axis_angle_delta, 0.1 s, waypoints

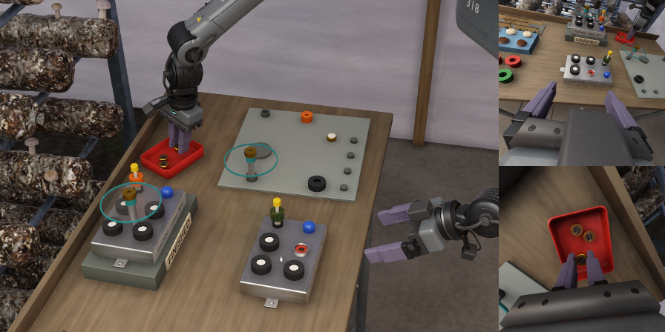R 510 -566 45, 14 -8 -99, 45 -88 14, 21. L 277 11 162, 66 -56 -50, -64 -77 0, 94. Base. Camera 798 893 1111, -24 -75 -61, -94 33 -5

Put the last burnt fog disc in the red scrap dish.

right position: 0.0 0.0 -2.0; rotation: -0.40 0.31 0.86 0.7; gripper: 0.0
left position: 0.0 0.0 0.1
base: 0.0 0.0 0.0
